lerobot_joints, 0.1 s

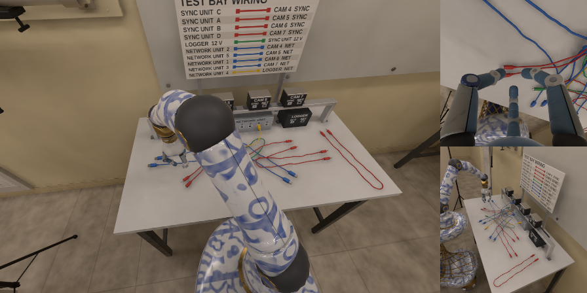R joints -40 34 -10 95 3 55 114, 473 243 902, -2 -8 -100, 10 -99 8, 32, tips 0 -24 147, 21 12 147, -21 12 147. Torso joints 504. Base. Head -8 50. Camera 16 140 1524, 64 -9 -77, -14 -99 0
{"j1.pos": -39.6, "j2.pos": 34.1, "j3.pos": -10.1, "j4.pos": 94.6, "j5.pos": 2.6, "j6.pos": 55.2, "j7.pos": 113.9, "grip.pos": 23, "thumb_x.pos": 0.0, "thumb_y.pos": -24.3, "thumb_z.pos": 146.8, "index_x.pos": 20.9, "index_y.pos": 12.1, "index_z.pos": 146.9, "middle_x.pos": -20.7, "middle_y.pos": 12.0, "middle_z.pos": 146.8, "t1.pos": 504.3, "forward.pos": 0.0, "left.pos": 0.0, "turn_left.pos": 0.0, "pan.pos": -8.0, "tilt.pos": 50.0}

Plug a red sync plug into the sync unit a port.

{"j1.pos": -39.3, "j2.pos": 33.2, "j3.pos": -12.4, "j4.pos": 96.7, "j5.pos": 7.9, "j6.pos": 55.1, "j7.pos": 124.2, "grip.pos": 23, "thumb_x.pos": 0.0, "thumb_y.pos": -23.7, "thumb_z.pos": 146.1, "index_x.pos": 20.6, "index_y.pos": 12.1, "index_z.pos": 146.6, "middle_x.pos": -20.3, "middle_y.pos": 11.5, "middle_z.pos": 146.6, "t1.pos": 504.3, "forward.pos": 0.0, "left.pos": 0.0, "turn_left.pos": 0.0, "pan.pos": -8.0, "tilt.pos": 50.0}
